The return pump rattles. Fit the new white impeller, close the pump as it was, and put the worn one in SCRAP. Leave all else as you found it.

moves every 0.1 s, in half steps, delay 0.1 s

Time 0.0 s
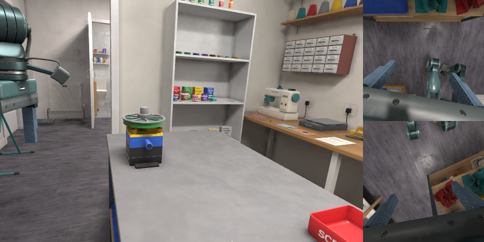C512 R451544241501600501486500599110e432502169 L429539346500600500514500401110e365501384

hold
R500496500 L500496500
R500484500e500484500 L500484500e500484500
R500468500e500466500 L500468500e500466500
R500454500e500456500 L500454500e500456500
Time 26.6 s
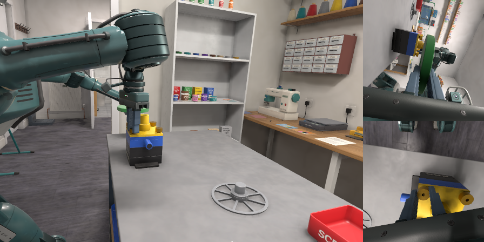C512 R465550427500600501418500557023e485489354 L447543508536500407500400500016e375514513

R499500502500428500500
R499500502500472500500
hold
hold
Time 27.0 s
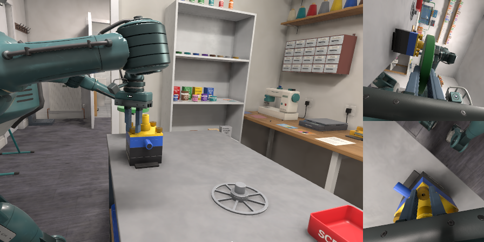C512 R465550427500600501404500528023e485490354 L447543507536500407500400500016e375514513

R500500500500500500512
hold
hold
hold
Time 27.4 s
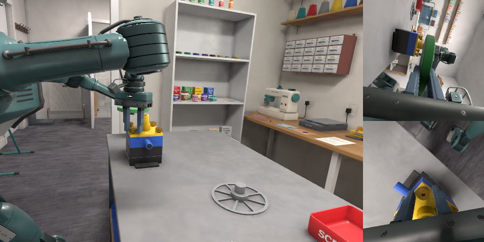C512 R465550427500600501404500528035e485490354 L447543508536500407500400500016e375514513

R500500500500508500500
R500500500498548499500e496486502
R500500500498592499500
R499500502500612500500
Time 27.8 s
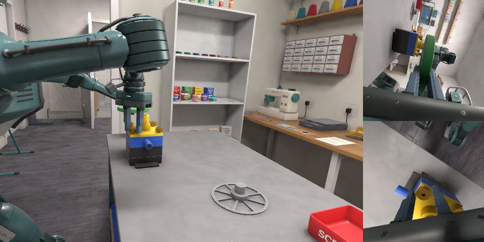C512 R465550427501600500414500550035e485489355 L447543507536500407500400500016e375514513

R500502500500614500500
R500500500500616500500e494480501
R500500500501616498500
R498500499501616498500
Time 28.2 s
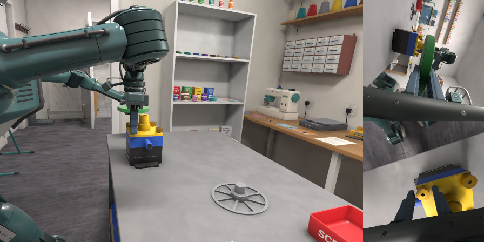C512 R465550427500600500492500600035e484485355 L447543508536500407500400500016e375514513

R500500500500616500500
R500500500500616500500e492476501
R500500500500616500500
R500500500500614500500
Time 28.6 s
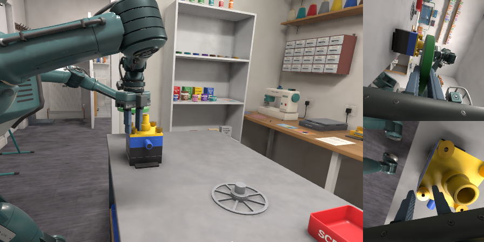C512 R465550427500600500562499579035e483482355 L447543508536500407500400500016e375514513

R500500500500614500500
R500500500498616499500e489476505
R500500500498616499500
R500498500501616498500
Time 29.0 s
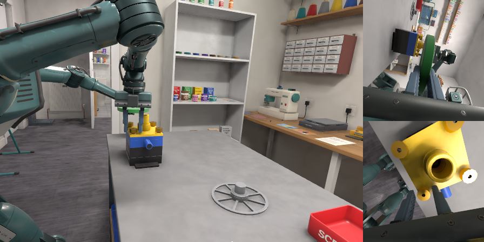C512 R465550427500600500600500495035e480476356 L447543508536500407500400500016e375514513

R500500500501616498500e486472502
R501500498500616500500
R500500500500616500500
R500500500500616500500
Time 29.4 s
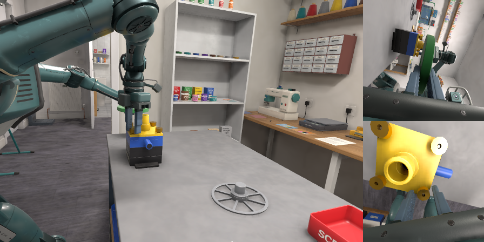C512 R465550427500600500561500421035e477470357 L447543508536500407500400500016e375514513

R500500500500614500500e478468511
R500498500498616499500
R500498500498608499465
R500500500500568500500
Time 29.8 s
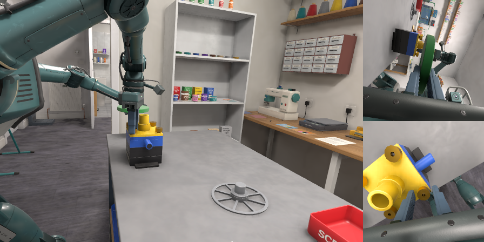C512 R465550427500600500491500400035e473465358 L447543507536500407500400500016e375514513

hold
R500500500500504500500
R500500500500492500500
R500500500500452500500
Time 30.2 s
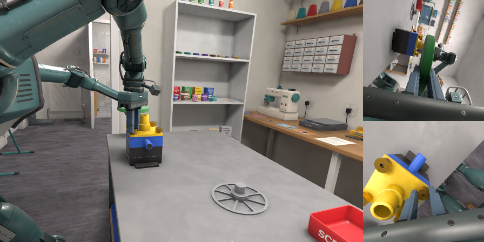C512 R465550427500600500473500404023e472463359 L447543507536500407500400500016e375514513

R500500500500408500500
R500500500500388500500
R500500500500386500500
R500500500500384500500e517526493
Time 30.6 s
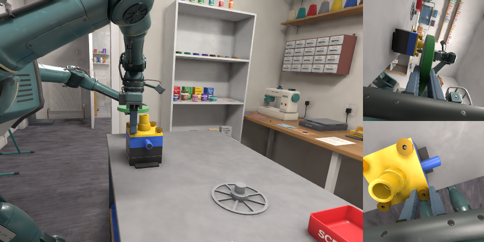C512 R465550427501600500546500411023e476469357 L447543508536500407500400500016e375514513

R500500500499384502500
R500500500499384502500
R500500500499384502500
R500500500500384503500e511522495
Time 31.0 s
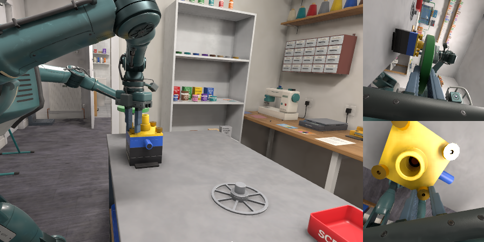C512 R465550427501600500594499466023e479474356 L447543508536500407500400500016e375514513

R500500500500384503500
R500500500500384503500
R500500500499384502500
R499500502499384502500e508520499
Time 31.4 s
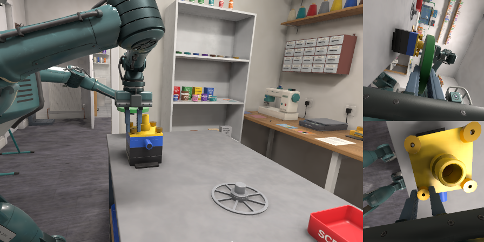C512 R465550427501600500587499549023e481479355 L447543507536500407500400500016e375514513

R500500500499384502500
R500500500499386502500
R500500500499384502500e506518499
R500500500499384502500
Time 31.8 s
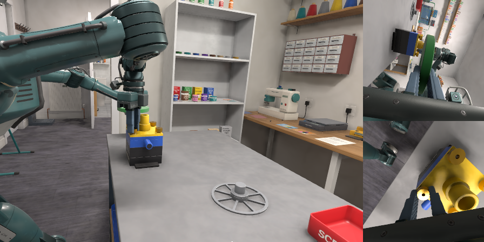C512 R465549427501600501509499600023e483484355 L447543507536500407500400500016e375514513

R500500500499384502500
R500500500499384502500
R499500502499384502500e502510504
R499500502497384500500
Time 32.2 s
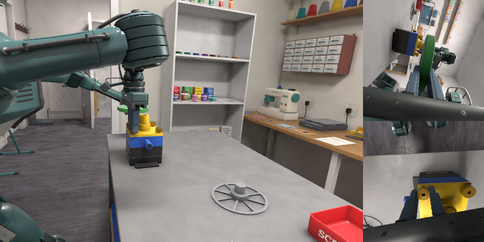C512 R465549427500600501431500572023e485488354 L447543507536500407500400500016e375514513

R500500500499392502500
R500500500499432502500
R500500500500476500500
R500500500500496500500
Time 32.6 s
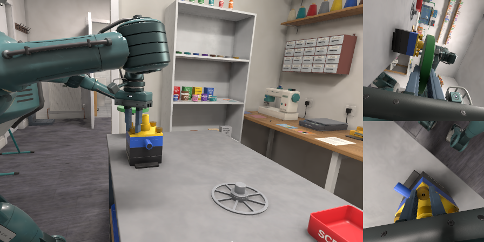C512 R465549427500600501404500529023e485490354 L447543508536500407500400500016e375514513

hold
R499500502500500500512
hold
R500500500
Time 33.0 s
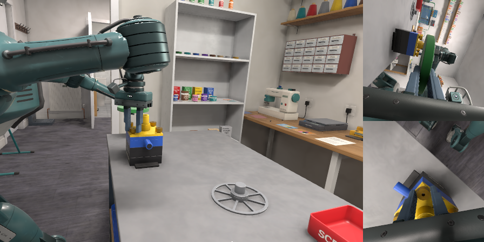C512 R465549427500600500404500529035e485490355 L447543508536500407500400500016e375514513

hold
R500500500500508500500
R500500500500548500500
R500500500500590500500
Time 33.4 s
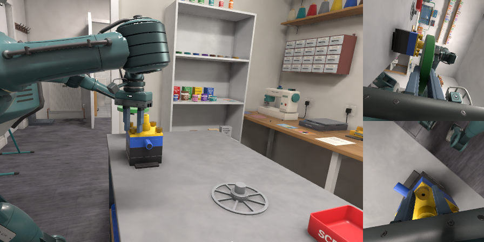C512 R465549427500600501406500535035e485490355 L447543507536500407500400500016e375514513

R500500500500610500500e494480501
R498500499500614500500
R500500500498616499500
R500500500500616500500
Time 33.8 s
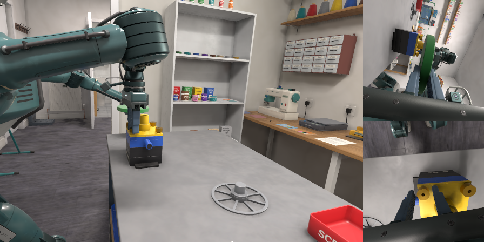C512 R465549427500600500470500595035e484486355 L447543507536500407500400500016e375514513

R500500500500616500500
R500500500500616500500e494478498
R500500500500616500500
R500500500500616497500
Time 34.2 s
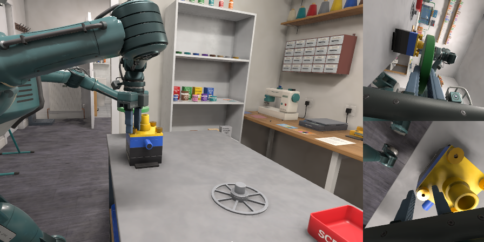C512 R465550427500600500543500590035e483483355 L447543508536500407500400500016e375514513

R500500500498616499500
R500500500500616500500e490476503
R500500500501616498500
R498500499501616498500
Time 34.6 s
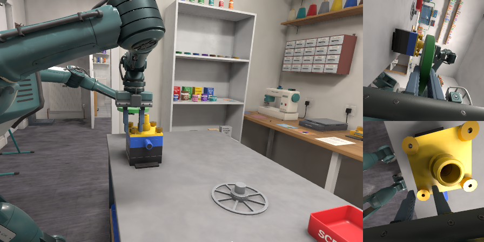C512 R465550427500600500599500516035e481477356 L447543508536500407500400500016e375514513

R500500500500616500500
R500500500500616500500e486472502
R500500500500616500500
R500498500500616500500
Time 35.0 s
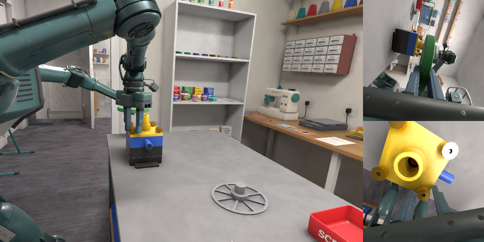C512 R465550427500600500576500435035e478472356 L447543507536500407500400500016e375514513

R500498500500614500500
R500500500498614499500e478468511
R500500500498616499500
R500500500500608500465
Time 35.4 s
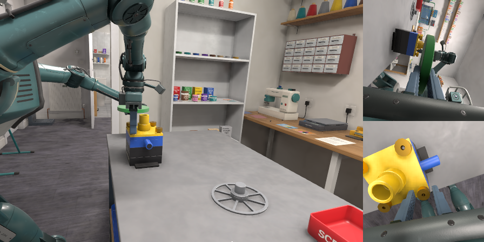C512 R465550427500600500512500401035e475468358 L447543507536500407500400500016e375514513

R500500500500568500500
R500500500500526500500
hold
hold
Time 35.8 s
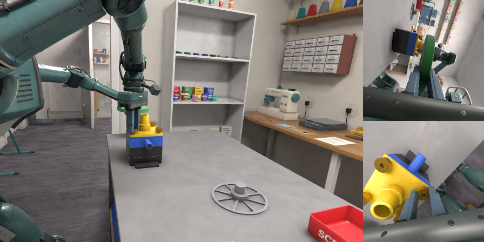C512 R465550427500600500471500404023e472464359 L447543508536500407500400500016e375514513

hold
R500500500500490500500
R500500500500452500500
R500500500500410500500
R500500500500388500500
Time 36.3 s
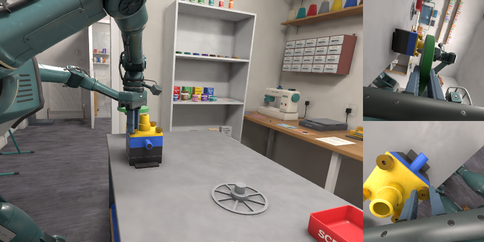C512 R465550427500600500485500401023e473465358 L447543508536500407500400500016e375514513

R500500500500384500500e517526493
R500500500500384500500
R500500500499384502500
R500500500499384502500
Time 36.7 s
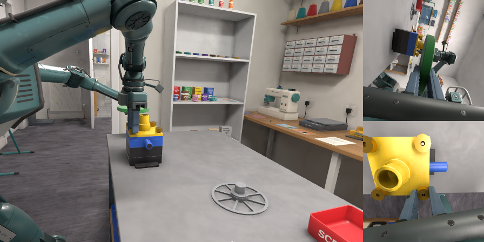C512 R465550427501600500564500423023e477471357 L447543507536500407500400500016e375514513

R499500502500384503500e512522496
R499500502500386503500
R499500502500384503500
R499500502500384503500
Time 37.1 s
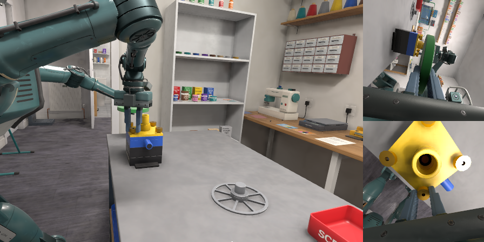C512 R465549427501600500600499508023e481478355 L447543507536500407500400500016e375514513

R499500502500384503500
R499500502500384503500e507518497
R499500502499384502500
R499500502499384502500
